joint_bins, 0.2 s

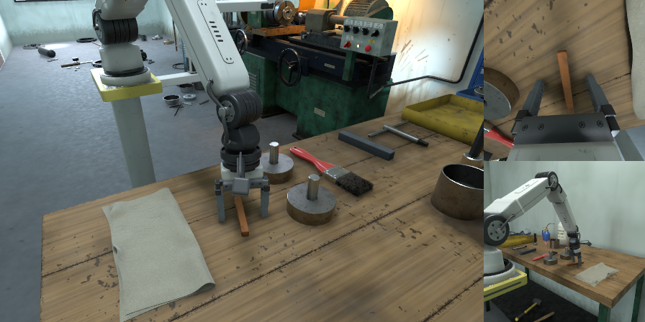R joints -10 53 87 -10 32 -140, 647 78 16, 16 -7 -98, -37 -93 0, 68. Camera 1017 -126 379, -75 41 -52, 49 87 -1

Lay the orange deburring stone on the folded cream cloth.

128 128 128 128 128 129 254
